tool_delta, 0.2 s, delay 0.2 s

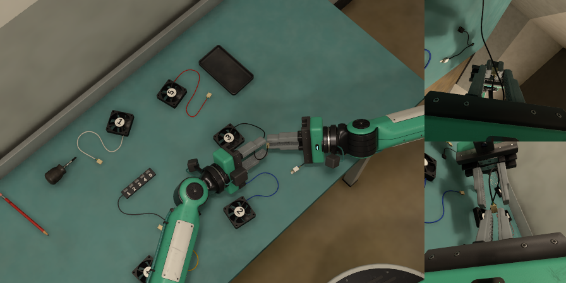R 93 1387 539, -98 17 5, -13 -89 44, 9. L 64 1381 521, 78 18 60, -13 -89 43, 30. Base. Camera 1489, -3 93 36, 100 4 0

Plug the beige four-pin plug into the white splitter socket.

R500500500500500500491 L500500503500500500497 B500500500
